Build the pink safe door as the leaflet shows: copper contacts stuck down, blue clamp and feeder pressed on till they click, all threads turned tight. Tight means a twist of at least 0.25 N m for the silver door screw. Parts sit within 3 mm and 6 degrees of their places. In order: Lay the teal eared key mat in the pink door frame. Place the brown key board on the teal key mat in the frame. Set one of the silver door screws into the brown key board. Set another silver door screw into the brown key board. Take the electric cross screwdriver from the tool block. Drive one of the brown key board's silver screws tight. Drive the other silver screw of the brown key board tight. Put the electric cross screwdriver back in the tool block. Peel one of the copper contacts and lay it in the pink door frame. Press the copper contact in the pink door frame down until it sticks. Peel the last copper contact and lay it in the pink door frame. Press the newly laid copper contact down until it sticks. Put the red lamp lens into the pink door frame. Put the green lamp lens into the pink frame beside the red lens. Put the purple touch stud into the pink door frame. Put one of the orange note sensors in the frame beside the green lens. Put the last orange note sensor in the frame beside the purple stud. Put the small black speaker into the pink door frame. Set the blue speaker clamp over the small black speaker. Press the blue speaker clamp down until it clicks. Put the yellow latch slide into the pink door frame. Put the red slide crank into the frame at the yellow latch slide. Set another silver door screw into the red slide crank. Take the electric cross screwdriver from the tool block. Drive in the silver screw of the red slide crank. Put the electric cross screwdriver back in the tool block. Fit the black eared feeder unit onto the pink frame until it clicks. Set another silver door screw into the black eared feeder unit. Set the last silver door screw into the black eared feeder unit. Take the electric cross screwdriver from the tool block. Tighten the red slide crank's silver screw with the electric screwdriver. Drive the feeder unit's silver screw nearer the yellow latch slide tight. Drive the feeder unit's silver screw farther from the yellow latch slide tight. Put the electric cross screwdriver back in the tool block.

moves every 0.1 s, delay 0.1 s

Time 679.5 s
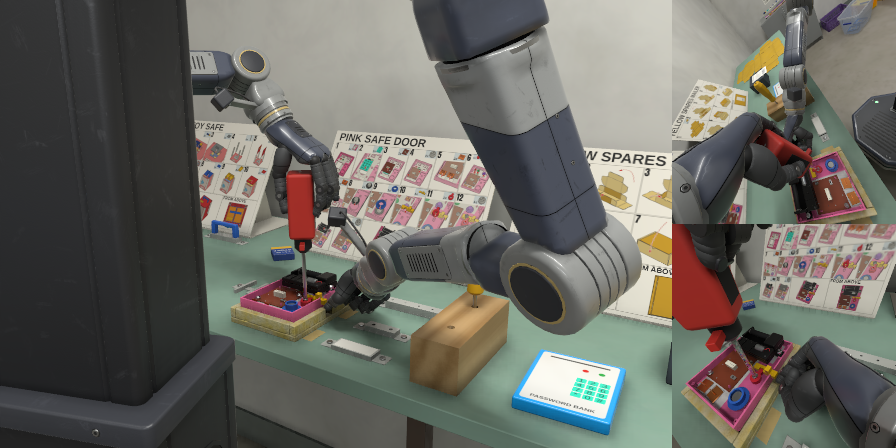C516 R498605477438574526539500592000t521544581i517548624m506544575r490540566l478539560e552550370 L487561479499600498415500553032t529476624i518426626m504432625r488438621l472415610e399510461

L498498499500523500500i502529491m501509497r500499500
Ri499506501 L498498499500524501500i501528492r500497500
Ri499505501 L498498499500524501500e524489510
Ri498507502 L498498498500524501500t480460482i503529491r500502500
Ri499503501 L498498499500523501500i502531490m502511496r500504499
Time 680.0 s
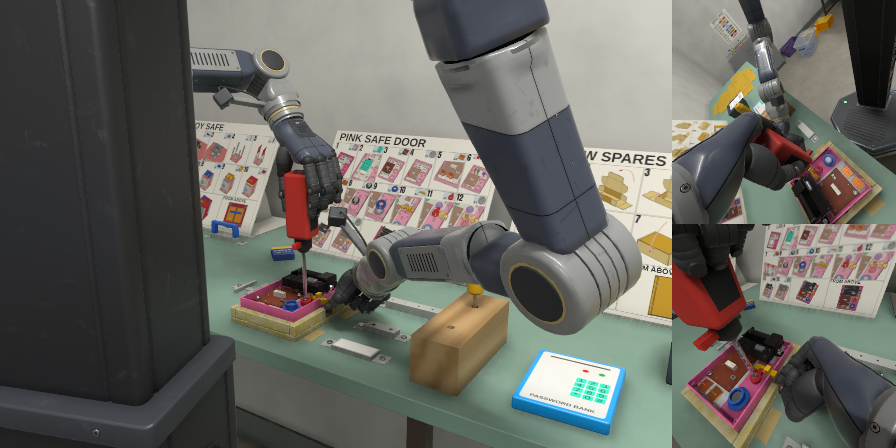C516 R498605477438574526539500592000t521544581i517548624m506544575r490540566l478539560e552550370 L486561479498600499443500582034t522477624i521425626m504429626r487433622l472415610e409507465

Ri498507502 L499498500500522501500t488460482i500529491
Ri500501500 L499498500501522501500
Ri499505502 L499498499501519500500
Ri500499500 L498498499500514500500t484459481i501531490m501510496r500499500
Ri499503501 L498498499500510501500
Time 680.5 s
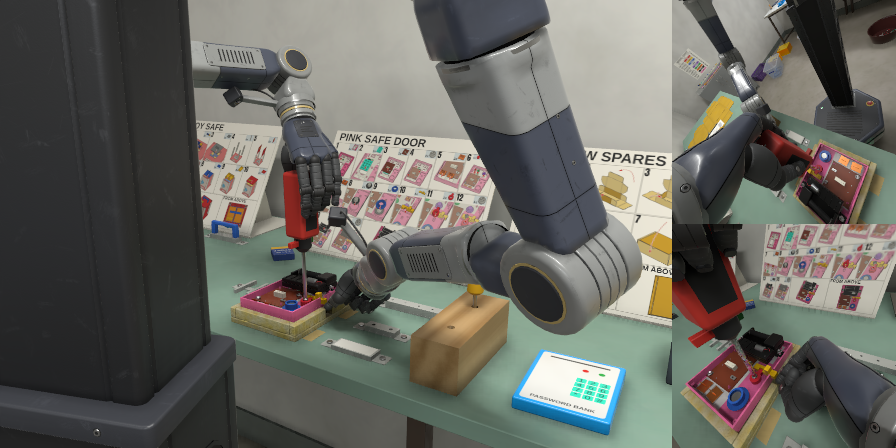C516 R498605477438574526539500592000t521544581i518546623m506544575r490540566l478539560e552550370 L487561479499600499466500594032t530476624i518425626m505432625r488438621l472415610e417505466

Ri499500500
Ri499500500 Li502530491m501508497r500502500
Ri500499500 Lr500504499
Ri500498499 Li502531490r500502500
Ri500497499 Lr500497501
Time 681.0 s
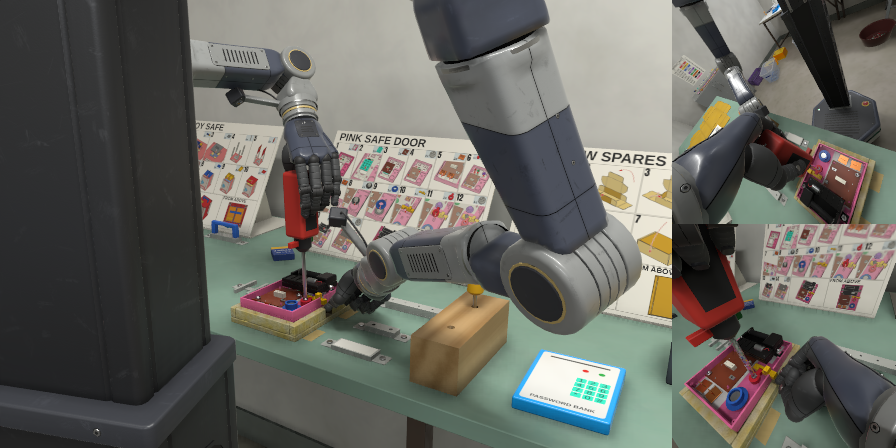C516 R498605478438574526539500592000t521544581i518545623m506544575r490540566l478539560e552550370 L487561480499600499468500595032t530476623i518425626m505432625r488439620l472415610e418504467

Ri500501501
Ri499503502
Lr500501500
Ri500502501
R498499498 L498498498
